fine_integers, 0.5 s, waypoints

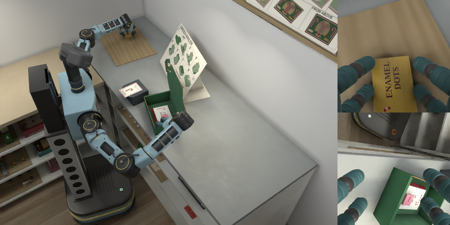R 394 -317 163, -27 51 -82, -39 72 57, 63, tips 18 -39 131, 19 40 131, -19 40 131, -19 -40 131. L 464 767 34, 13 60 -79, 98 -21 0, 40, tips 19 28 131, 19 -28 131, -19 -31 132, -19 31 132. Base. Camera 124 -1299 1394, 20 65 -73, 95 -31 -2
39412,-31739,16296,7031,-27773,-8795,6285,1842,-3943,13083,1857,3962,13133,-1857,3959,13128,-1857,-3972,13093,46373,76698,3417,-20551,-16526,-7076,3981,1856,2811,13099,1857,-2789,13117,-1857,-3094,13170,-1857,3101,13183,0,0,0

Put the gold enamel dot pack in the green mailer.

39409,-31744,16300,7032,-27779,-8794,6318,1842,-3896,13071,1857,3974,13046,-1857,4016,13043,-1857,-3994,13054,45333,70565,11575,-22037,-15624,-6936,4016,1856,2838,13070,1857,-2759,13113,-1857,-1665,12832,-1857,1786,12875,4,18,1
